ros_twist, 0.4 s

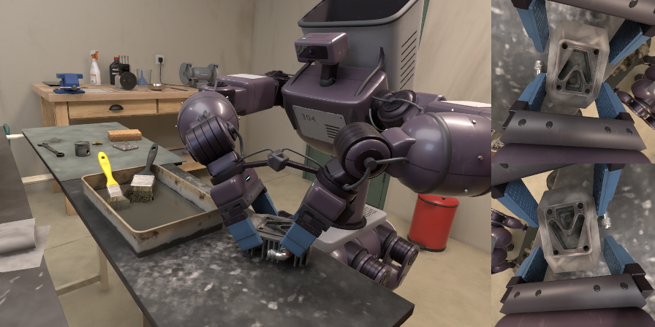R 738 254 40, -30 49 -82, 86 51 -1, 94. L 701 315 48, 21 -37 -90, -87 -50 0, 82. Camera 1103 620 326, -63 -71 -31, -76 64 7

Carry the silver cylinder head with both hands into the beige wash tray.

right_twist: {linear: {x: -0.001, y: 0.002, z: -0.004}, angular: {x: 0.00, y: 0.00, z: 0.00}}
right_gripper: {position: 0.054}
left_twist: {linear: {x: 0.000, y: 0.000, z: 0.000}, angular: {x: 0.00, y: 0.00, z: 0.00}}
left_gripper: {position: 0.071}
